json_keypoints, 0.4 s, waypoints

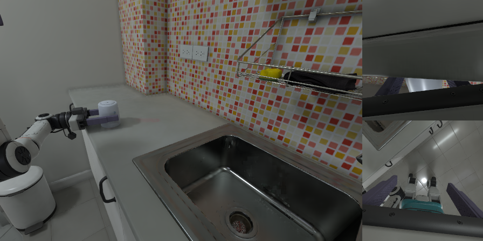R 370 43 556, 0 0 -100, 0 -100 0, 128. L 239 562 235, 88 47 5, -47 88 0, 80. Camera 608 -65 537, -10 90 -43, 99 14 5
{"right": {"points": [369.7, 42.7, 675.9, 369.7, 116.9, 556.0, 369.8, -31.1, 555.7]}, "left": {"points": [133.1, 506.2, 229.1, 215.3, 606.7, 235.6, 262.4, 518.2, 235.4]}}

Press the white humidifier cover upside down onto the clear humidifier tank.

{"right": {"points": [369.7, 43.3, 676.0, 369.7, 117.4, 556.1, 369.9, -30.6, 555.9]}, "left": {"points": [132.7, 506.3, 212.9, 217.4, 602.5, 217.5, 259.8, 522.7, 217.5]}}
